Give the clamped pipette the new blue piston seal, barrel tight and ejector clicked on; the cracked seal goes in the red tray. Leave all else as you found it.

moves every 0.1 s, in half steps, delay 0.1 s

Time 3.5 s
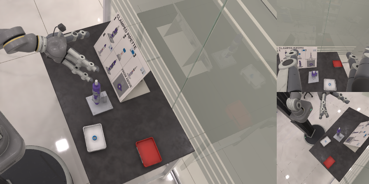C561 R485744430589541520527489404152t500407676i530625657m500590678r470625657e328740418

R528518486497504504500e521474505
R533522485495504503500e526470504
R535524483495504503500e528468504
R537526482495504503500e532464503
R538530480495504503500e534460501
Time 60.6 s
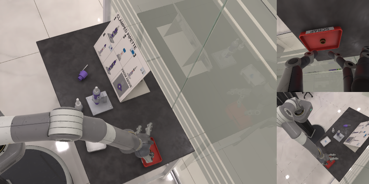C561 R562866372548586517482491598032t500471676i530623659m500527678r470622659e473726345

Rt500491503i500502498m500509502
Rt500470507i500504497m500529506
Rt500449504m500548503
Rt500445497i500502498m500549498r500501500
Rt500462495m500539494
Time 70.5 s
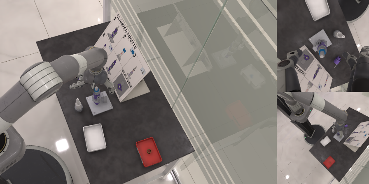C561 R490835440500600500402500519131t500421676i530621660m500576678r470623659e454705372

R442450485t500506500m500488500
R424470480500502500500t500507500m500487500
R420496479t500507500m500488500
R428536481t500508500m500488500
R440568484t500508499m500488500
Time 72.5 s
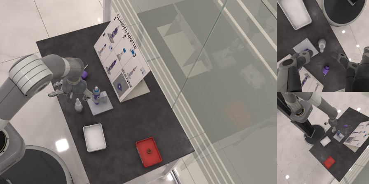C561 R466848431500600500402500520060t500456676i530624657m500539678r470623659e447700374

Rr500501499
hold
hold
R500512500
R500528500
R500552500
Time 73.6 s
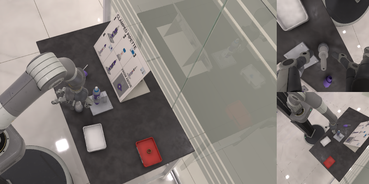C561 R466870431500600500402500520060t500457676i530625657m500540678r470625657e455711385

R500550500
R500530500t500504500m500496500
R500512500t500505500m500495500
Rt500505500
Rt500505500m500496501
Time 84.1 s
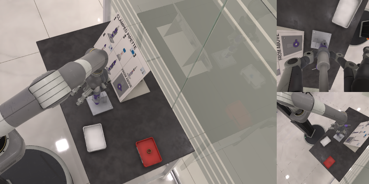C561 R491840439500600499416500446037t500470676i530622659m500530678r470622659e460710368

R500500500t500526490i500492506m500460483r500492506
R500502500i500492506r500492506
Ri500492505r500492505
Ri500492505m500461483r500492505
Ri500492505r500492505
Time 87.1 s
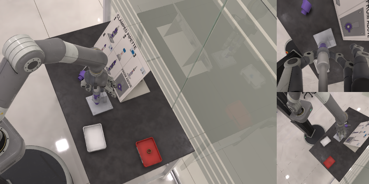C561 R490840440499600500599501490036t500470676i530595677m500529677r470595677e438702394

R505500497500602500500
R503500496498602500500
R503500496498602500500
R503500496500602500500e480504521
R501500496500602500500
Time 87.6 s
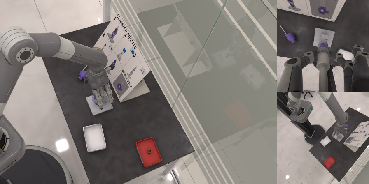C561 R491841440499600500546500411036t500470676i530595677m500529678r470595677e431703402

R501498496500600500500
R500498498498600500500
R500500498498602500500
R500498498500602498500
R500498498500600498500
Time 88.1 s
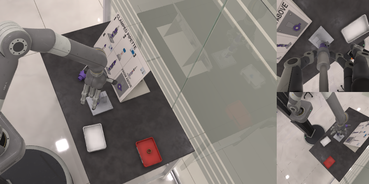C561 R491841440499600500452499412036t500470676i530595677m500529678r470595677e425705409

R500498500500600500500
R500498500500576500500t500514496m500479494e482510522
R500498500500536500500t500499500m500499500
Rt500498500m500501500
Rt500497500m500502500
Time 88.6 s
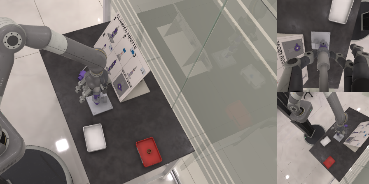C561 R491840439499600500408499460038t500469676i530595677m500531678r470595677e419708416

Rt500497500m500503500
Rt500493500i500508496m500505500r500508496
Ri500517491m500505500r500517491
Ri500521487m500503500r500522486
Ri500519486r500519486
R500500500i500514489r500514489
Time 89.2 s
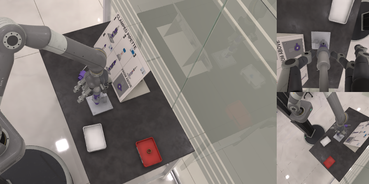C561 R491840440499600500409500459052t500462676i530609669m500537678r470610669e419708416

R500500500500492500500r500509493
R500502500500476500500i500505496r500505496
R500502500500450500500i500502498
R500502500500422500500r500501499
R500500498500404500500i500501499
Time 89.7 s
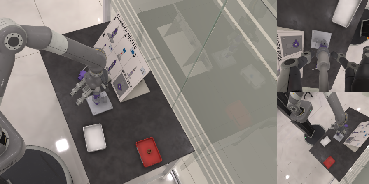C561 R491841440500600500419500441053t500461676i530623658m500537678r470624658e421707414

R500498500500400500500
R500498500500400500500
R500500500500398500500
R500500500502400500500
R500500500502400502500
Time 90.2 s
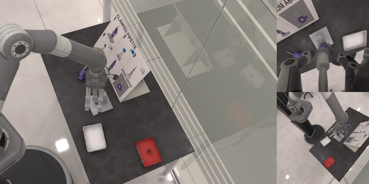C561 R491841440500600499503499400053t500461676i530624657m500537678r470625657e427704406

R500500500500400502500
R500500500500400500500e528494466
R500498500502400500500
R500498498502400500500
R500500500500400500500
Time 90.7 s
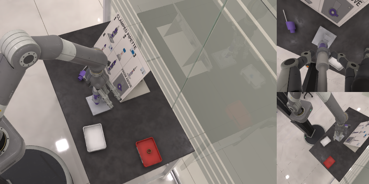C561 R491841440500600500585500447053t500461676i530624657m500537678r470625657e435702397

R500502500500400500500
R500500500500400502500
R500500498500400502500
R500500498500400500500
R498500500500400500500
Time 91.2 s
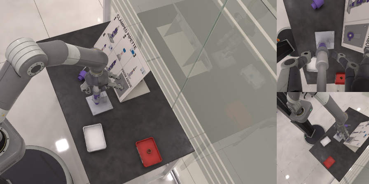C561 R491841440500600500591500541053t500461676i530624657m500537678r470625657e441702390

R500500500500402500500
R500500500500400502500
R500500500500400502500
R500500500500400500500
R500500500500400500500
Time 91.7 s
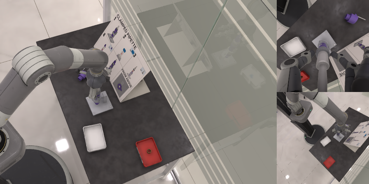C561 R491841440500600500517500599053t500461676i530624657m500537678r470625657e447703384

R500500500500400500500
R500500500500400500500
R500500500500400502500
R500500500500400502500e527514470
R500500500502400500500
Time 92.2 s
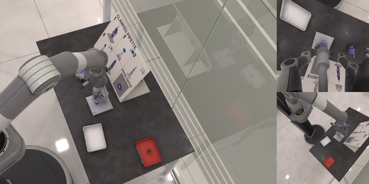C561 R491841440500600499427500569053t500461676i530624657m500537678r470625657e453705377

R502500500502400500500
R500500500500400500500
R500500500500400500500
R500500500500400500500
R500500500500424500500
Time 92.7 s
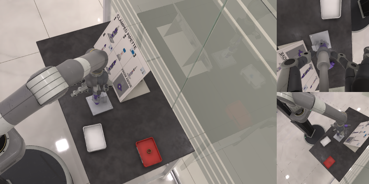C561 R491841440500600500403500477053t500461676i530624657m500537678r470625657e459709370

R500500500500466500500
hold
hold
Rt500505500m500494500
R500500500500500500500
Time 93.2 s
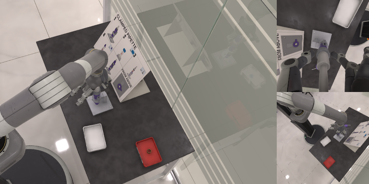C561 R491841439500600500416500445053t500461676i530624657m500537678r470625657e461711368

Rt500505500
Rt500506500m500494500
Rt500506500m500499500
Rt500506500
Rt500505499m500491498r500499501
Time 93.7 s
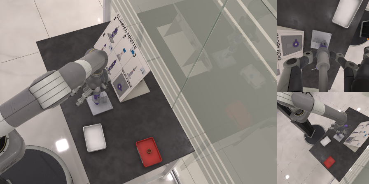C561 R491841439500600500416500445041t500468676i530624657m500532679r470625657e461711368

Rt500513496i500495505m500475492r500494505
Rt500518493i500493506m500468488r500493506
Ri500493506m500470489r500493506
Rt500519494i500492506m500469489r500492506
Rt500518494i500492506r500492506
Ri500492506r500492506
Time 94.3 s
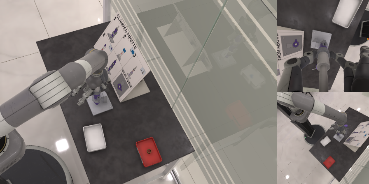C561 R491841439500600500416500445037t500470676i530617663m500530678r470617664e461711368

Ri500492505r500492505
Ri500492505r500492505
R500500500500508500500i500492505r500493504
R500500500500524500500i500492504r500493504
R500500500500550500500
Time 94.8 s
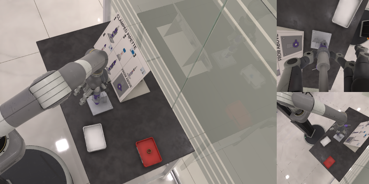C561 R491841439500600500415500448037t500470676i530605672m500530678r470605672e461711368

R500500500500578500500t500520493m500467487r500495502
R500500500500596500500t500522492i500496502m500464485
R500500500500600500500t500525491i500496502m500460483r500497501
R502500502500600500500t500525490i500496502m500459482r500496502
R502500502498602498500
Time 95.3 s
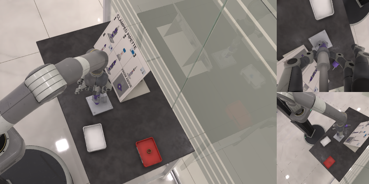C561 R491841439499600500402499520037t500470676i530597675m500530678r470598675e456707373

R502500502498602498500e482490522
R502500502500600500500
R502500500500600500500
R502500500500600498500
R504500501500600498500
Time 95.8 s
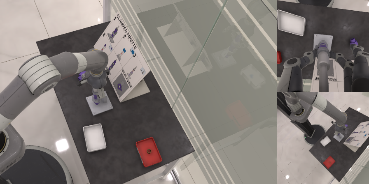C561 R490841439499600500462500593036t500470675i530595676m500530678r470594677e451705379

R504500501498602500500
R504500501498602500500
R504500501500600500500
R504498499500600500500
R504498499498600500500
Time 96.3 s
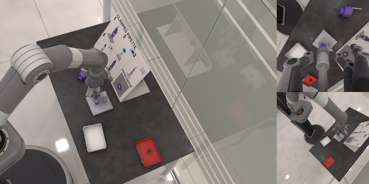C561 R490841440499600500556500583036t500469675i530595676m500529678r470594677e445703386

R504500499498602500500
R502498498498602500500
R502498498498600500500
R502498498500600500500
R502498498500600500500t500526490m500461483
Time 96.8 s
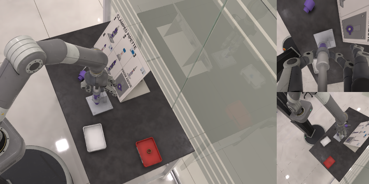C561 R490841440499600500600501499036t500469675i530595676m500529678r470594677e438702394

R502498498498600500500
R502498498498602500500
R502498498500602500500
R500498498500600500500
R500498498500600500500e478504523
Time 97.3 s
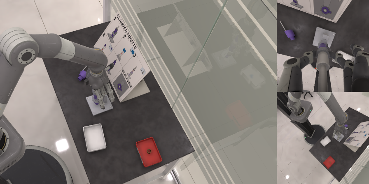C561 R491841440500600500554500416036t500469675i530595676m500529678r470594677e432703402

R500498498500600500500
R500498498500600500500
R500498500500600500500
R500498500500600500500
R500498500498600500500
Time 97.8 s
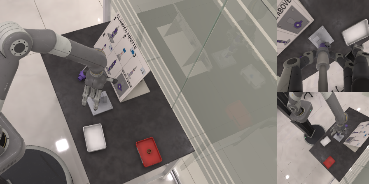C561 R491841440499600500461500408036t500469675i530595676m500529678r470594677e425705409

R500498500498602498500e473514530
R502498500500578498500t500514496m500479493
R502498500500534500500t500499500m500499500
R502498500500508500500t500498500m500501500
Rt500497500m500502500
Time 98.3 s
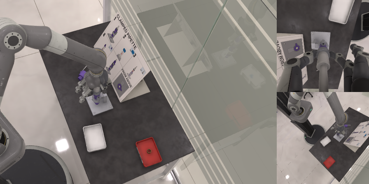C561 R491841439499600500409499459038t500469675i530595676m500530678r470594677e420708416

Rt500496500m500502500
Rt500494500i500508496m500504499r500509496
Ri500517491m500504499r500517491
Ri500517490r500517490
Ri500516489r500515490
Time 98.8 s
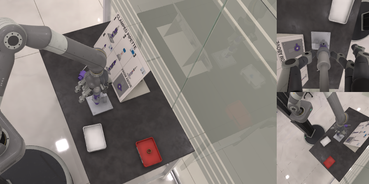C561 R491841440500600500408500460049t500463676i530602673m500535678r470602673e419708416

Ri500513490r500513490
R500500500500490500500i500512491r500512491
R500500500500474500500r500509493
R500500500500450500500i500504497
R500500500500422500500i500501499
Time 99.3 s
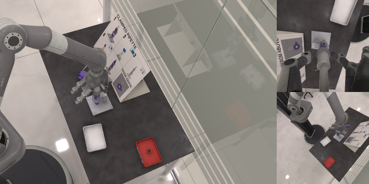C561 R491841440500600500413500451052t500462676i530623658m500537678r470623659e420708415

R498500500500406500500
R500500498502400500500
R500500500502400502500i500502498
R500500500500400500500
R500500500500400500500
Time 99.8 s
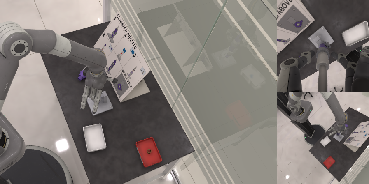C561 R491841439500600500482500402052t500462676i530623659m500537678r470624658e427704407

R500500500500400500500
R500500498500400500500
R500498498500400502500
R500498500502400502500
R500500500502400500500
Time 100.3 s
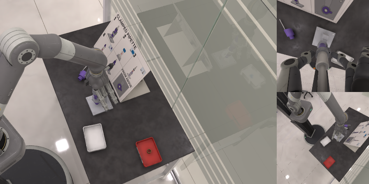C561 R491841439500600499572499431052t500462676i530623659m500537678r470624658e433702400

R500500500500400500500e527498468
R500500500500400500500
R500500500500400502500
R500500500500400502500
R500500500500400500500
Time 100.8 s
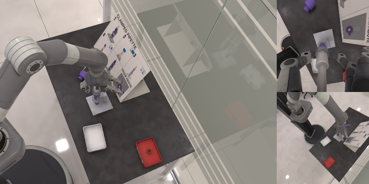C561 R491841440500600500598500522052t500462676i530623659m500537678r470624658e440702392

R500500498500400500500
R500500498500400500500
R500500500500400502500
R500500500500400502500
R500500500500400500500
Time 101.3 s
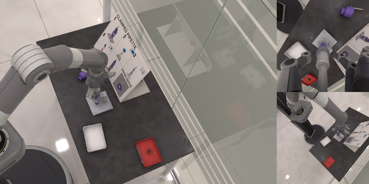C561 R491841439500600500536500593052t500462676i530623659m500537678r470624658e446703385

R500500500500400500500
R500500500500400500500
R500500500500400500500
R500500500500400502500
R500500500500400502500
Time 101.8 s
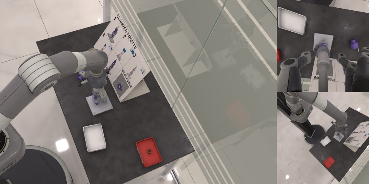C561 R491841440500600500442500581052t500462676i530623659m500537678r470624658e452705378

R500500500502400500500
R500500500502400500500
R500500500500400500500e524518473
R500500500500400500500
R500500500500400500500
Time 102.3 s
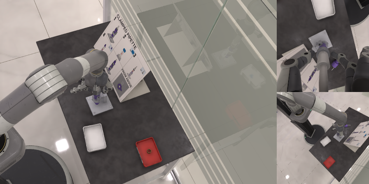C561 R491841440500600500400500497052t500462676i530623659m500537678r470624658e458709371

R500500500500424500500
R500500500500466500500
hold
hold
Rt500504500i500502498m500496500
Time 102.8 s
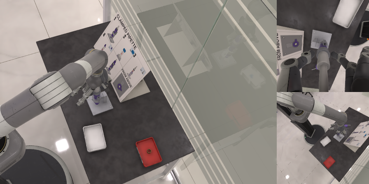C561 R491841440500600500416500445052t500462676i530623659m500537678r470624658e461711368

hold
R500500500500500500500t500504500
Rt500504500m500496500
Rt500504500m500496500
Rt500504500
Rt500499500m500501500
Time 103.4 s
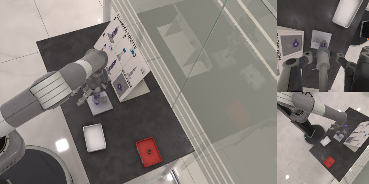C561 R491841440500600500416500445042t500467676i530622660m500532678r470624658e461711368

Rt500508498i500501499m500486497r500499501
Rt500518494i500498502m500472490r500495504
Rt500526491i500494505m500462484r500491507
Ri500492506r500492507
Rt500525491i500491506m500463485r500492506
Ri500494504r500492506
Ri500498501r500492505
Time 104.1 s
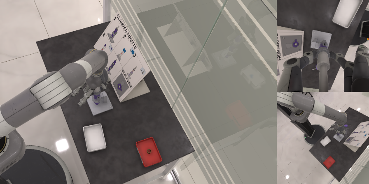C561 R491841439500600500416500445037t500469675i530611668m500530677r470615665e461711368

Rr500492505
R500500500500508500500i500503498r500493504
R500502500500524500500r500493504
R500502500500550500500
R500500500500580500500r500495503
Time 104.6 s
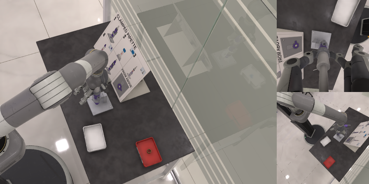C561 R491841439500600500412499453037t500470675i530604673m500530677r470604672e461711368

R500500500500598500500
R500502502500602498500
R502500502500602498500
R502500500500602500500
R502500502500602500500
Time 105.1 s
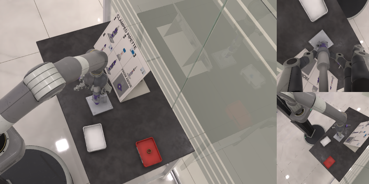C561 R490841439500600500408500539037t500470675i530604673m500530677r470599675e456707374

R502500502498600500500
R502500502498600500500
R504500503500602498500e482492522
R504500501500602498500
R504500501500602500500
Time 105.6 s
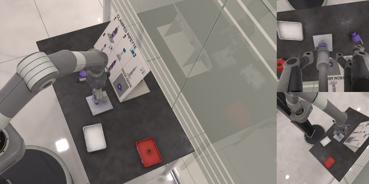C561 R490841439500600500482500598037t500470675i530605672m500529677r470599675e450704380

R504500501498602500500
R504500501498602500500
R504500501500602500500
R504500501500602500500
R504500499498602500500
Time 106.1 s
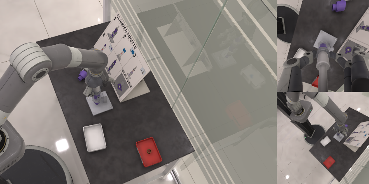C561 R490841440499600500573500568037t500469675i530605672m500529677r470599675e444702388

R504500499498602500500
R504500499498602500500
R504500499498600500500
R502500498500602500500
R503500496500602500500
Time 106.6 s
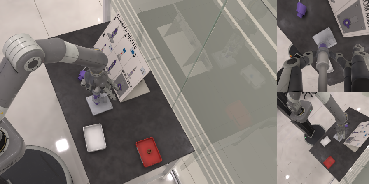C561 R490842440499600500597501476037t500469675i530605672m500529677r470599675e437702396

R503500496498602500500
R502498498498602500500e480504523
R502498498500602500500
R501500496500602500500
R500500498500602500500
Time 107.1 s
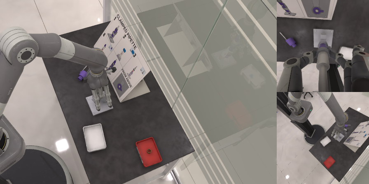C561 R491842440499600500533500405037t500469675i530605672m500529677r470599675e431703403

R500498498498600500500
R500498498498600500500
R500498498500602498500
R500498500500592498500
R500498500500570500500
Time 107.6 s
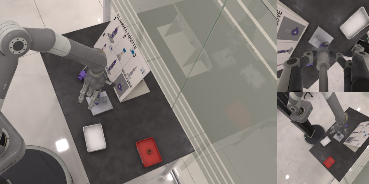C561 R491842439500600500439500421037t500469675i530605672m500529677r470599675e423706411

R500498500500552500500
R497498504500540500500
R497498506500526500500
R497500504500512500500
hold
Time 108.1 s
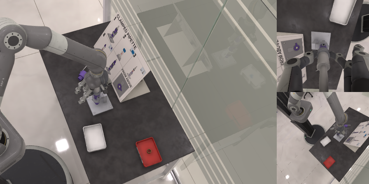C561 R491841439500600500410500457036t500470675i530605672m500529677r470599675e419708416

hold
R500500502500510500500
R500500502500518500500
R497500504500518500500
R498500502500516498500
